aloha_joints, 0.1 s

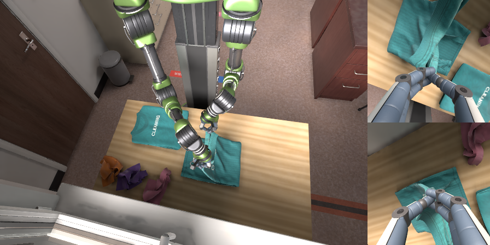R joints -35 25 92 19 -76 142, 564 149 989, 18 2 -98, -30 -95 -7, 0, tips 0 3 142, 12 3 144, -12 0 144. L joints -3 -18 143 35 -95 124, 368 148 988, 17 1 -99, 36 -93 5, 0, tips 0 6 142, 12 4 143, -12 0 146. Torso joints 665. Base. Camera 822 232 2022, -41 -20 -89, -22 97 -11
[-0.052, -0.312, 2.498, 0.606, -1.666, 2.162, 0.00, 0.000, 0.006, 0.142, 0.012, 0.004, 0.143, -0.012, 0.000, 0.146, -0.614, 0.437, 1.604, 0.340, -1.326, 2.473, 0.00, 0.000, 0.003, 0.142, 0.012, 0.003, 0.144, -0.012, 0.000, 0.144, 0.665, 0.000, 0.000, 0.000]

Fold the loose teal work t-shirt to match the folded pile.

[-0.187, -0.304, 2.454, 0.463, -1.627, 2.214, 0.00, 0.000, -0.015, 0.129, 0.012, 0.020, 0.133, -0.012, 0.021, 0.133, -0.555, 0.388, 1.607, 0.466, -1.267, 2.410, 0.00, 0.000, 0.025, 0.127, 0.012, -0.016, 0.134, -0.012, -0.019, 0.133, 0.665, 0.000, 0.000, 0.000]
